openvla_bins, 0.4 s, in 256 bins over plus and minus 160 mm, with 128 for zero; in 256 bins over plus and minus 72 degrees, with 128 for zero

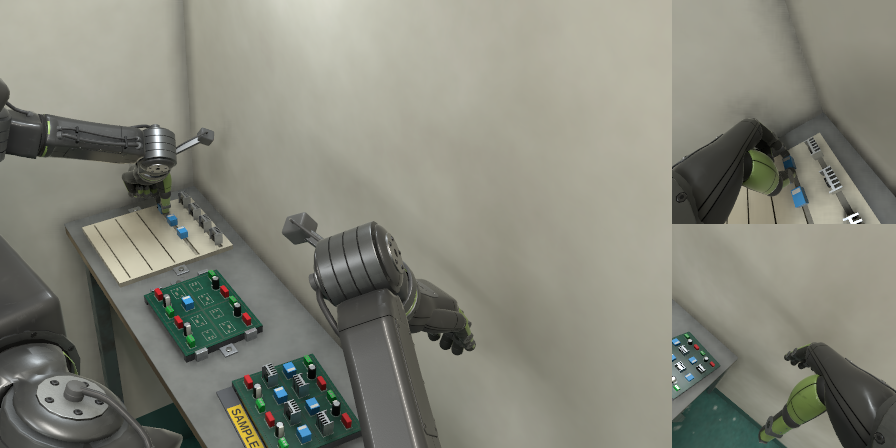R 75 148 873, -6 80 59, 73 -37 57, 96, tips 15 -12 123, 21 106 124, 4 106 125, -13 107 122, -28 104 102. L -344 -39 1562, 6 76 65, 57 51 -65, 5, tips 15 -32 124, 17 -61 125, 7 -44 68, -9 -40 60, -21 -40 54. Base. Camera 940, 6 -80 -59

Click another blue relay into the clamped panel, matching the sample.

128 128 128 128 128 128 255 128 128 128 128 128 128 128 128 128 128 128 128 128 128 128 133 118 108 127 143 138 0 128 128 128 128 128 128 128 128 125 128 127 127 128 127 126 128 128 128
